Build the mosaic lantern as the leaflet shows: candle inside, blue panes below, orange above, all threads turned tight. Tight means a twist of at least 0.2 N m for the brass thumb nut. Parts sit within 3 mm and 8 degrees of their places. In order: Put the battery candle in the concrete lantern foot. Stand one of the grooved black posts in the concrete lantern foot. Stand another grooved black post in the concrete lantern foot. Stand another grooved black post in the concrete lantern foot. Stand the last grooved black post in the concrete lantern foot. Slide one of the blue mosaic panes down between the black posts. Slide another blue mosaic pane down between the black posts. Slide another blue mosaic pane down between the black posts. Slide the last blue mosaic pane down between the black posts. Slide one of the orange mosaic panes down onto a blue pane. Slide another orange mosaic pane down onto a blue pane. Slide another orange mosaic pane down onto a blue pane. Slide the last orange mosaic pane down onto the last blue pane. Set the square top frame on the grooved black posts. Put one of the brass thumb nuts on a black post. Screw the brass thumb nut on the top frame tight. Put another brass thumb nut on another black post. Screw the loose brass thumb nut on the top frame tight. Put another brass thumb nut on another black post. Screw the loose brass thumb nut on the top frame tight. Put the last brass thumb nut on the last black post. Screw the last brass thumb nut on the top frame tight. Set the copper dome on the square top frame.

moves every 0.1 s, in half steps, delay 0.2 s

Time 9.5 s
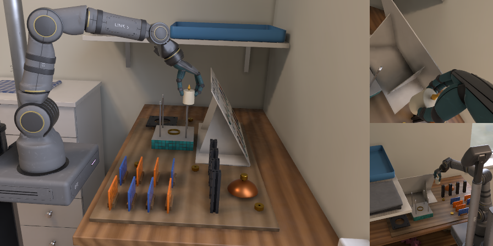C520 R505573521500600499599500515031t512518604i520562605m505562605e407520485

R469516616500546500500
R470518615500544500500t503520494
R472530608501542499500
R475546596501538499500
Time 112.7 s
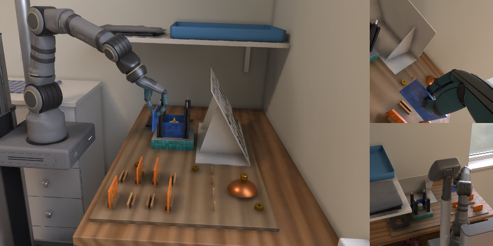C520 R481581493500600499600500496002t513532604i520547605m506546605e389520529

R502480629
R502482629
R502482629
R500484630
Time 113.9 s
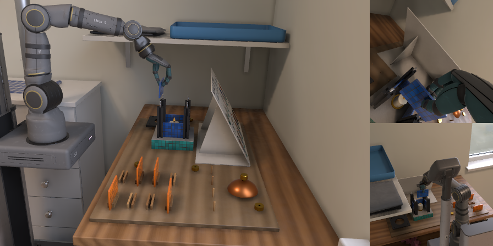C520 R481575561500600499600500496002t513532604i520547605m506546605e379519539

hold
R500500497
R500502497
R501516496499496496500
R500532494496492493500
R500538494496492493500
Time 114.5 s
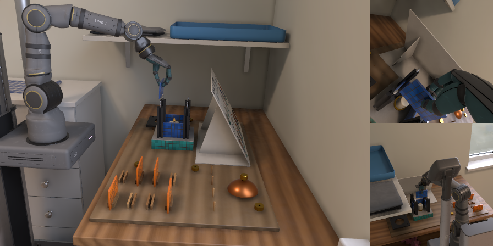C520 R481576562500600500600500496002t513532604i520547605m506546605e380519539

R500534497
R501526499
R501520499
hold
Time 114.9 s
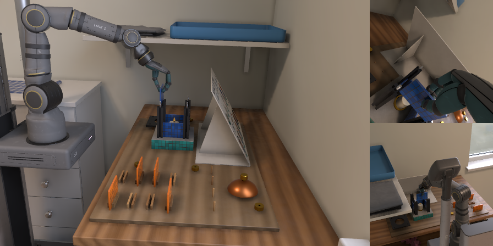C520 R481582561504600498600496500002t513532604i520547605m506546605e379519539

hold
hold
hold
hold
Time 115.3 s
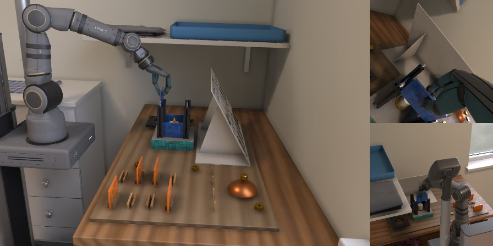C520 R481585561504600498600496500002t513532604i520547605m506546605e380519539

hold
R501500499
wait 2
R500522497
R500546497
R500568497
R501578499
R501582499
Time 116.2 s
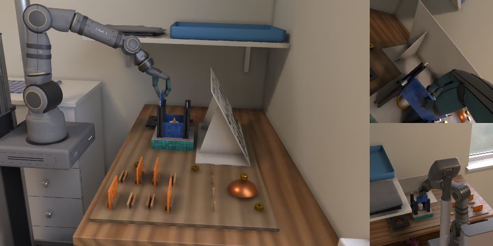C520 R481589561504600498600496500002t513532604i520547605m506546606e381519539

R500582497
R499574499
R499562499
R500544500
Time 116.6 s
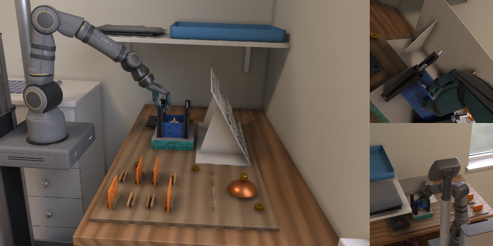C520 R481604561504600498600496500002t513532604i520547605m506546606e388520538

R500528500
R500514500
hold
hold
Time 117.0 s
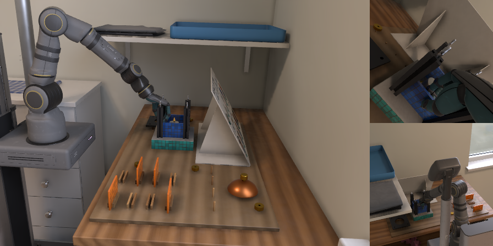C520 R481613561504600498600496500002t513532604i520547605m506546605e394521537

hold
Rt500502499i500499500m500498499
R500498497t500499500i500499500m500499500
Ri500501500m500501500
Rt500498500i500502500m500502500
Rt500498500i500503500m500503500
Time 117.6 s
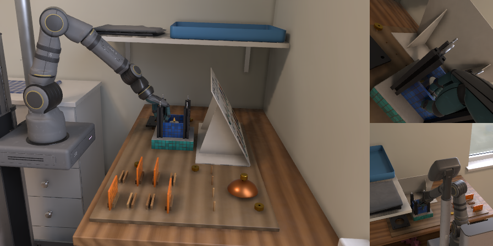C520 R481614561504600498600496500003t513531604i521547605m506546606e394521537

Rt500497500i500503500m500503500
Rt500495500i500504500m500506500
hold
hold
R501500499i499502500
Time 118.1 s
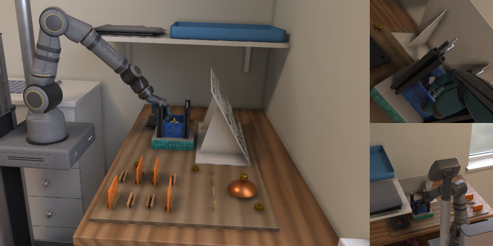C520 R481614561504600498600496500010t513528604i521551605m506550606e394521537

hold
hold
hold
R501478499
R501452499
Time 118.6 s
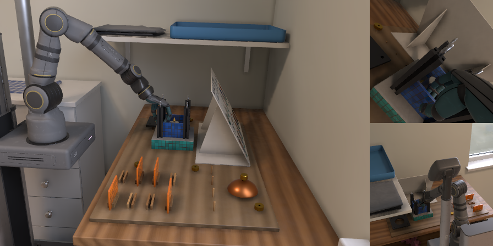C520 R481614561504600498600496500016t513525604i520554605m506554606e394521537

R501422496
R499404493
R499390484500500500500
R494390472t500497500i500503500m499503500
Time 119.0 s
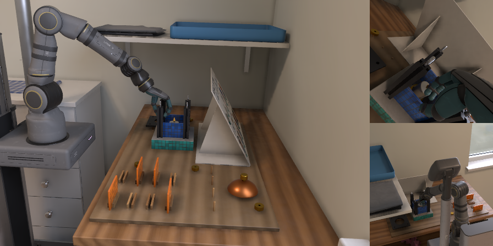C520 R481604561504600498600496500016t513525604i520554605m506554606e389520537

R491408443
R487438417501500501500
R486482398501502501500
R483522393501502504500
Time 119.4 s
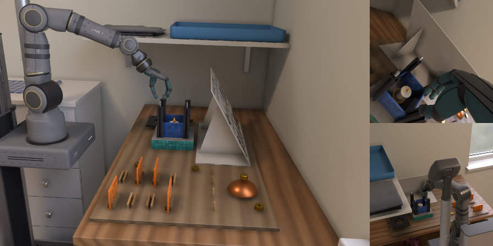C520 R480585553505600498600495500021t513523604i520556605m505556606e378519540

R484546391
R484556391500502503500
R484558391
R483558393500504503500
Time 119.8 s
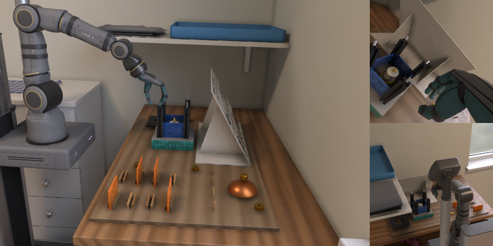C520 R477589534503600499600497499022t513522604i520557605m505557606e375519538

R483558393
R483558393
R483558393499502501500
R484558394500502503500
